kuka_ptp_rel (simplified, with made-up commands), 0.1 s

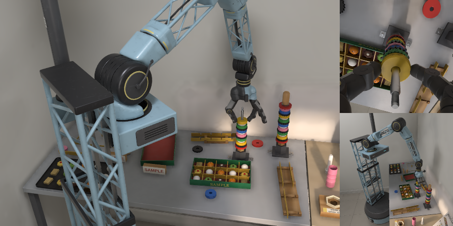R joints -9 59 6 100 -13 23 53, 701 154 996, 0 0 -100, 88 -48 0, 44, tips 0 -35 175, 30 95 176, 0 31 177, -30 96 176. Torso joints 818. Base. Camera -409 -1048 2009, 44 74 -51, 84 -54 -6

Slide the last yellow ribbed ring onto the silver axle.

PTP_REL {A1 0.00, A2 -0.06, A3 0.01, A4 0.02, A5 0.01, A6 0.04, A7 0.00}
GRIP(28.7)
SET_middle({middle_x 0.0, middle_y 1.6, middle_z 1.1})
